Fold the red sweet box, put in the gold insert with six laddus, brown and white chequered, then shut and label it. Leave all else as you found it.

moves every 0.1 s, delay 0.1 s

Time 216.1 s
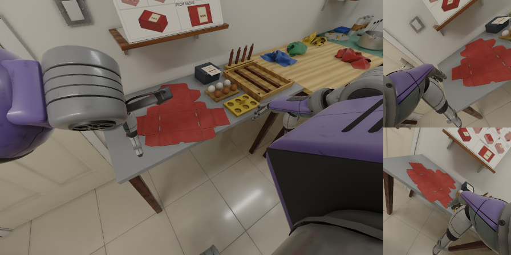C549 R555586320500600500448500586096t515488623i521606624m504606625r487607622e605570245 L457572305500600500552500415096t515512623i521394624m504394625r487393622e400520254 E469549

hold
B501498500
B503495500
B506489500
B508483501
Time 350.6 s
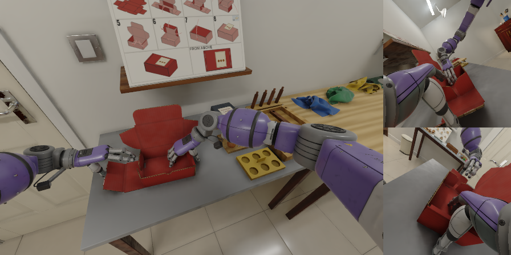C542 R487629339498600502402499480093t515488623i521606624m504586625r487607621e567563303 L430615325555582513422557473096t515523618i523395625m507394625r490460566e388556252 E485542

Rm501533498 L512486505502500494500
Rm501533497 L510484504502499494500t500495501
Rm500533496 L513484504501500494500t500498500
Rm500528495 L515486505501500495500t500500499
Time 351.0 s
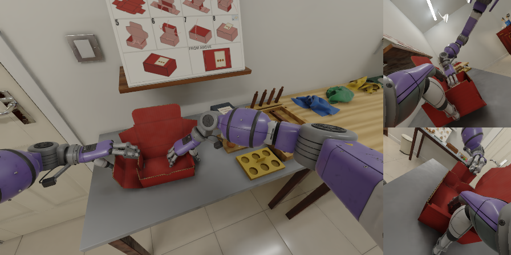C542 R488628339499600502402499480096t515488623i521606624m504599625r487607621e567563303 L436610326561578514426562474090t515499626i523395625m507394625r490460566e387556252 E485542

L516489506502500495500t500502499
R500512498m500494502 L516492505501500496500t500503499
R500513498m500483505 L517495505t500503500
Ri501498501m500482505 L515497505500500501500t500503500
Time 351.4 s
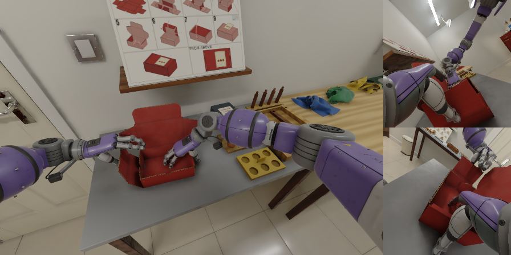C542 R487630338499600501402499479096t515488623i520607623m504625621r487607621e566563303 L443604328565575516429566475096t515505624i523395625m507394625r490460566e387556252 E485542

R500514498m500485504 L512498505499500503500t501501500
Rt500501500m500484503 L509497504498500505500t501499500
Ri501500500m500482504 L508496503497500507500
Ri502500500m500481504 L510496504497500508500t501498501
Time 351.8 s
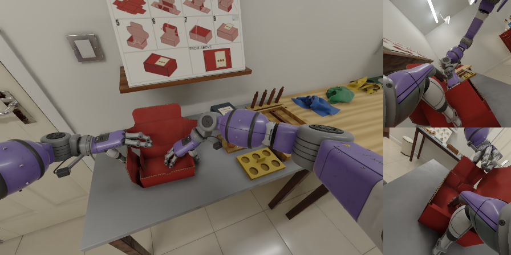C542 R487629338498600500402498479096t515487623i521604624m504616622r487607621e566564303 L449602330560579514425561474096t515512623i523395625m507394625r490460566e387551254 E485542

Ri502501499m499481504 L514498505498501508500
R503515498m499480504 L517501506498501507500
Ri501501500m499479504 L517504506498500507500t500499500
Rt500502500i501499500m499478504 L516506506498500506500
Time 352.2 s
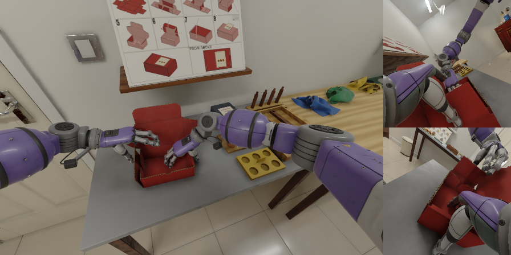C542 R487629338497600501402498479096t515487622i521603624m504614623r487607621e566564303 L454601331551585511419552473096t516512623i523395625m507394625r490460566e388548258 E485542

Rt500503501i501497501m499476504 L514508505498500505500
Ri501497501m500475504 L511512505499500503500
Rt500504501i501494502m500475504 L508516503499500502500
Rt500505502m500474504 L503521501t499497501
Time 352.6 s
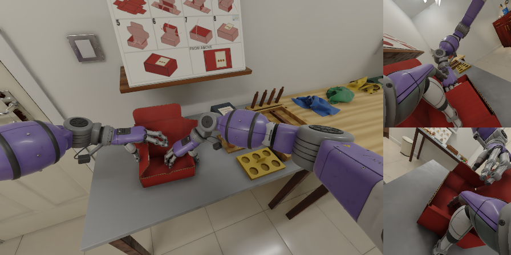C542 R486629338497600501402497479096t515487622i521603625m504612623r487607621e566564303 L460604333544589509415545472096t516514622i523395625m507394625r490460566e392546262 E485542

Rt500505502i501494502m500473504 L498523500t499498500
R505516499t500505502i500494502m500473504 L495511499501500497500t499501499
R504517499t501506501i500493501m500472503 L492498498502501494500t498503499
Ri500493501m500472503 L482485496503501490500t498503499
